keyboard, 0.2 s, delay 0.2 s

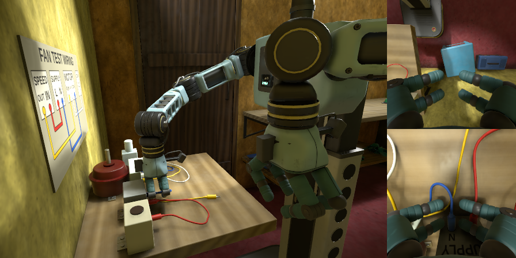R -115 357 541, 0 100 -1, 31 -1 -95, 22, tips 19 -19 109, 19 19 109, -19 19 108, -19 -19 109. L 134 203 270, 6 100 2, 32 0 -95, 22, tips 19 19 109, 19 -19 109, -19 -19 109, -19 20 109. Base. Camera 376, -1 27 96, 100 2 0

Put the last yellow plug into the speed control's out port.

R> d11 r23 w9 middle 0 -1 0 L> f1 w1 e1
